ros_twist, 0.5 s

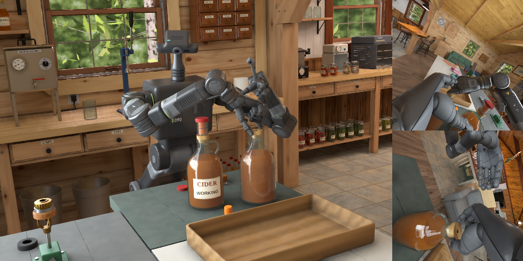R 608 17 1032, 44 15 -88, -31 95 0, 22, tips 14 21 124, 15 72 125, 6 45 63, -10 43 56, -22 42 51. L 472 79 1130, 26 -92 -29, -97 -23 -12, 96, tips 15 12 123, 21 -106 124, 4 -106 125, -13 -107 122, -28 -104 102. Base. Camera 1828 -832 1375, -87 44 -22, 46 88 -6

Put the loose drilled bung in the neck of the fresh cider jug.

right_twist: {linear: {x: 0.002, y: -0.007, z: 0.028}, angular: {x: 0.01, y: -0.02, z: 0.00}}
right_gripper: {position: 0.027}
right_thumb: {thumb_x: -0.002, thumb_y: -0.028, thumb_z: 0.005}
right_index: {index_x: -0.003, index_y: 0.028, index_z: 0.005}
right_middle: {middle_x: 0.000, middle_y: 0.000, middle_z: 0.000}
right_ring: {ring_x: 0.000, ring_y: 0.000, ring_z: 0.000}
right_little: {little_x: 0.000, little_y: 0.000, little_z: 0.000}
left_twist: {linear: {x: 0.000, y: 0.000, z: 0.000}, angular: {x: 0.00, y: 0.00, z: 0.00}}
left_gripper: {position: 0.096}
left_thumb: {thumb_x: 0.000, thumb_y: 0.000, thumb_z: 0.000}
left_index: {index_x: 0.000, index_y: 0.000, index_z: 0.000}
left_middle: {middle_x: 0.000, middle_y: 0.000, middle_z: 0.000}
left_ring: {ring_x: 0.000, ring_y: 0.000, ring_z: 0.000}
left_little: {little_x: 0.000, little_y: 0.000, little_z: 0.000}
cmd_vel: {linear: {x: 0.000, y: 0.000}, angular: {z: 0.000}}
